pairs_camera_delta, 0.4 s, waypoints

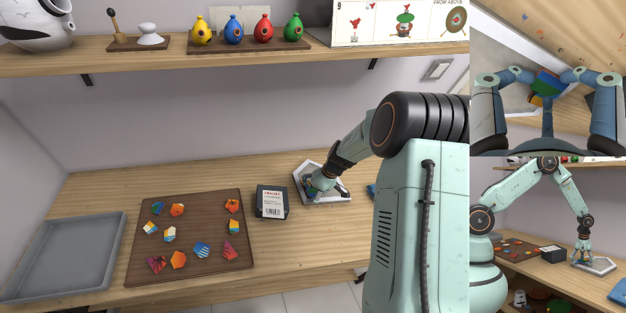R 325 154 823, -9 64 76, -98 6 -16, 43, tips 0 -30 132, 26 14 133, -25 14 132. Base. Head -8 45. Camera 717, 0 -71 -71

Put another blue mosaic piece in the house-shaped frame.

position x=+0 y=+0 z=+0 grip=+2 thumb thumb_x=+0 thumb_y=-2 thumb_z=+0 index index_x=+2 index_y=+1 index_z=+0 middle middle_x=-2 middle_y=+1 middle_z=+0 | base forward=+0 left=+0 turn_left=+0.0
